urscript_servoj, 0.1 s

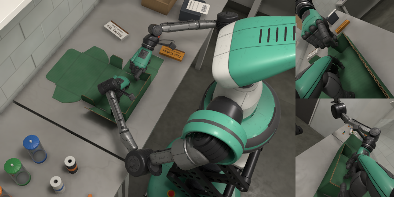R joints 45 50 -52 103 101 -61 -58, 428 -85 73, 0 23 -97, 2 97 23, 25, tips 14 19 106, 16 74 108, 6 44 74, -10 40 66, -22 39 60. L joints 42 21 -45 87 67 -75 -50, 469 4 17, 2 0 -100, -1 100 0, 48, tips 14 -3 125, 14 -88 125, 6 -43 73, -10 -41 64, -22 -40 59. Torso joints 282. Base. Camera 70 706 1321, 19 -48 -85, -89 -46 6
servoj([0.7890, 0.8744, -0.9110, 1.7901, 1.7695, -1.0623, -1.0071]) # right
rq_move(190) # right
set_thumb([0.014, 0.019, 0.106]) # right
set_index([0.016, 0.074, 0.108]) # right
set_middle([0.006, 0.044, 0.074]) # right
set_ring([-0.010, 0.040, 0.066]) # right
set_little([-0.022, 0.039, 0.060]) # right
servoj([0.7409, 0.3677, -0.7918, 1.5137, 1.1729, -1.3134, -0.8744]) # left
rq_move(127) # left
set_thumb([0.014, -0.003, 0.125]) # left
set_index([0.014, -0.088, 0.125]) # left
set_middle([0.006, -0.043, 0.073]) # left
set_ring([-0.010, -0.041, 0.064]) # left
set_little([-0.022, -0.040, 0.059]) # left
set_torso([0.282])
set_base([0.000, 0.000, 0.0000])

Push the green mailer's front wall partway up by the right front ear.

servoj([0.7718, 0.9086, -0.8955, 1.8269, 1.7829, -1.0600, -1.0061]) # right
rq_move(184) # right
set_thumb([0.013, 0.018, 0.107]) # right
set_middle([0.006, 0.043, 0.075]) # right
set_ring([-0.010, 0.041, 0.066]) # right
set_little([-0.021, 0.038, 0.060]) # right
servoj([0.7427, 0.3579, -0.8133, 1.4855, 1.1493, -1.3154, -0.8715]) # left
rq_move(123) # left
set_thumb([0.015, -0.003, 0.125]) # left
set_index([0.015, -0.091, 0.126]) # left
set_base([0.000, 0.000, -0.0002])
